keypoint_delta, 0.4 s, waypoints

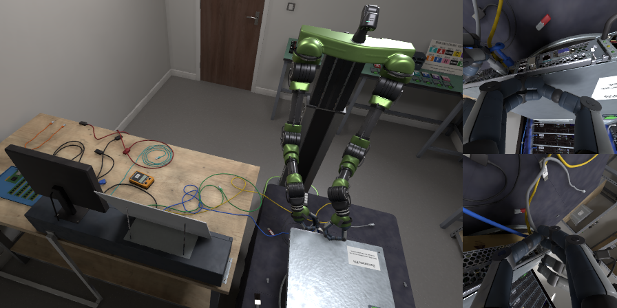R 524 1188 703, 75 62 -21, 60 -52 61, 0, tips 0 -6 145, 12 5 147, -12 7 146. L 577 1166 623, -27 89 -38, 81 -1 -59, 0, tips 0 5 129, 12 -3 127, -12 -3 130. Base. Camera 2107, 6 70 71, 100 -8 0

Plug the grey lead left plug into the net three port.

R498500493499500499499500499t500520489i500482490m500482491 L502510500502500500502500499t500498499i500500503m500501499 B500500500
